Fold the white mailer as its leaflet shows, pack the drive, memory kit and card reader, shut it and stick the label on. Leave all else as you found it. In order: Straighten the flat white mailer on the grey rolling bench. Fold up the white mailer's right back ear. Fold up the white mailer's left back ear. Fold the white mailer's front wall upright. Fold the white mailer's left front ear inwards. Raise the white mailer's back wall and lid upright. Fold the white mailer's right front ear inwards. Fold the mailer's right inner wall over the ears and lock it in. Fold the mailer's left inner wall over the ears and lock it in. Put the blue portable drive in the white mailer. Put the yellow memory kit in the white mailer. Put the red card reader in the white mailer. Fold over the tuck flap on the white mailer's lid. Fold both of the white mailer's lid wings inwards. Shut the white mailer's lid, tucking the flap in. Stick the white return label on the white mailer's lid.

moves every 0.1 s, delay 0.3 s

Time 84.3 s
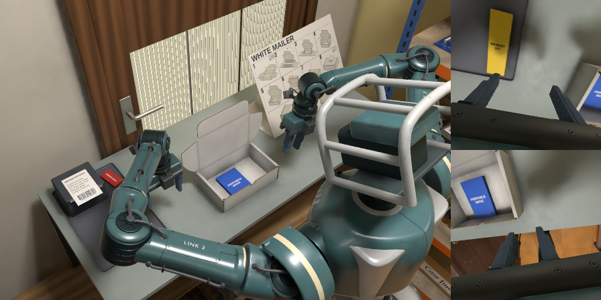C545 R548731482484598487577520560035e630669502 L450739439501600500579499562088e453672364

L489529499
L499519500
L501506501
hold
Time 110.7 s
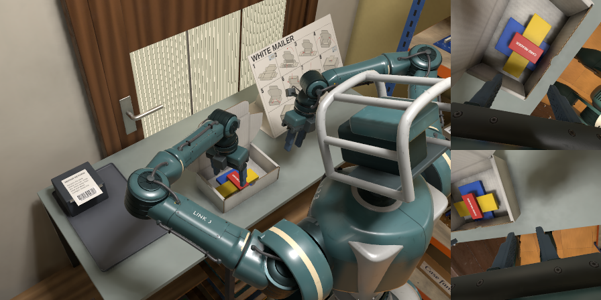C545 R549731484484598487578520560035e631669503 L502738458509600501584493446078e460674392

L501500501
hold
L500500500
hold
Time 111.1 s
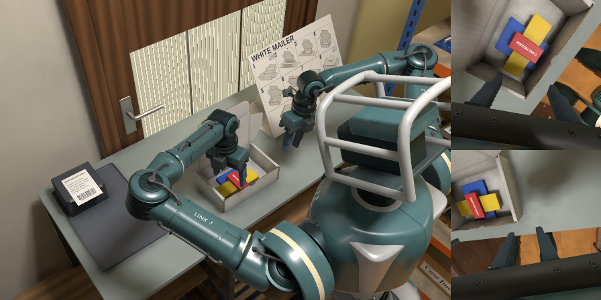C545 R548731483484598487577520561035e629669504 L502738457509600501584493447078e460674392

hold
R500500500500500500465 L500500500
hold
hold
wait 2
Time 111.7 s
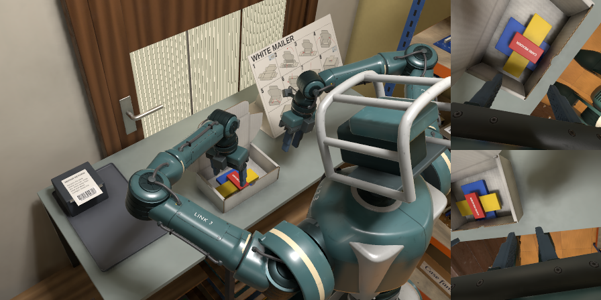C545 R548731483484598487577520561025e630669504 L502738457509600501584493447078e460674392

hold
R499498500 L499500499500498500500
R494489499499500501500 L493498495500492498500
R487478499499500502500 L486496489499485495500
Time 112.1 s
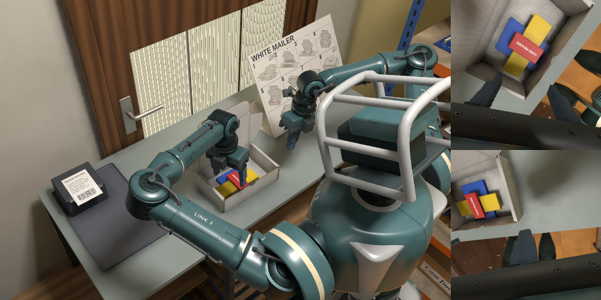C545 R548731483484598487577520561000e630669504 L502738457509600501584493447078e460674392

R481467499498500503500 L479494484499477493500
R477460498498501503500 L474493481499471492500
R476458498498501503500e484483495 L473492480499469491500e488502459
R475458499497500504500e482483494 L473492481499469491500e491502459
